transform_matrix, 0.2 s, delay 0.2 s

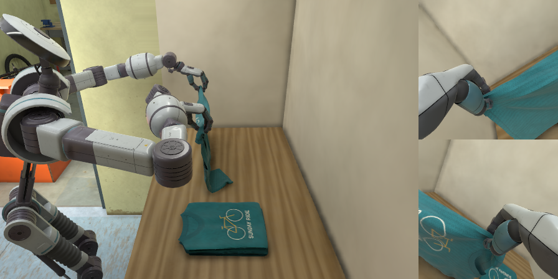R 665 -143 346, 30 -8 -95, 91 -27 31, 2, tips 22 50 151, 28 73 154, 6 72 154. L 883 372 330, 27 -12 -96, -87 40 -30, 2, tips 22 -51 151, 30 -74 155, 6 -72 154. Base. Camera 163 -1316 994, 36 80 -48, 91 -42 -1
right matrix: 0.282 0.911 0.299 0.665 0.959 -0.270 -0.083 -0.143 0.005 0.311 -0.951 0.346; gripper: 0.002; thumb: 0.022 0.050 0.151; index: 0.028 0.073 0.154; middle: 0.006 0.072 0.154
left matrix: -0.417 -0.868 0.269 0.883 -0.909 0.399 -0.122 0.372 -0.002 -0.296 -0.955 0.330; gripper: 0.002; thumb: 0.022 -0.051 0.151; index: 0.030 -0.074 0.155; middle: 0.006 -0.072 0.154
base: 0.000 0.000 0.000

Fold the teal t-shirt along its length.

right matrix: 0.257 0.931 0.260 0.626 0.966 -0.248 -0.066 -0.125 0.003 0.268 -0.963 0.309; gripper: 0.000; thumb: 0.025 0.073 0.141; index: 0.029 0.054 0.147; middle: 0.006 0.064 0.150
left matrix: -0.418 -0.878 0.234 0.844 -0.908 0.404 -0.108 0.390 0.001 -0.258 -0.966 0.290; gripper: 0.000; thumb: 0.025 -0.075 0.141; index: 0.030 -0.053 0.147; middle: 0.006 -0.064 0.150
